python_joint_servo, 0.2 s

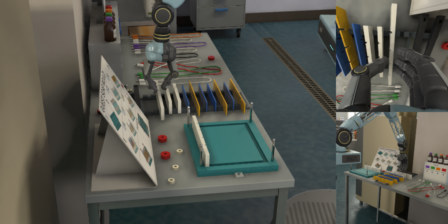R joints -4 48 1 97 -1 30 -6, 776 60 972, 7 1 -100, 98 20 7, 15, tips 0 -20 176, 30 18 178, 0 18 178, -30 18 178. Torso joints 664. Base. Camera 570 1829 1736, 9 -89 -44, -100 -9 -2
arm.servo_j([-0.062, 0.845, 0.026, 1.693, -0.020, 0.531, -0.110])
arm.gripper.move(0.015)
arm.move_thumb(0.000, -0.020, 0.176)
arm.move_index(0.030, 0.018, 0.178)
arm.move_middle(0.000, 0.018, 0.178)
arm.move_ring(-0.030, 0.018, 0.178)
torso.move(0.664)
base.move(0.000, 0.000, 0.000)

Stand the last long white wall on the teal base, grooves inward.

arm.servo_j([-0.066, 0.879, 0.022, 1.668, -0.019, 0.545, -0.105])
arm.move_index(0.030, 0.017, 0.178)
arm.move_ring(-0.030, 0.017, 0.178)
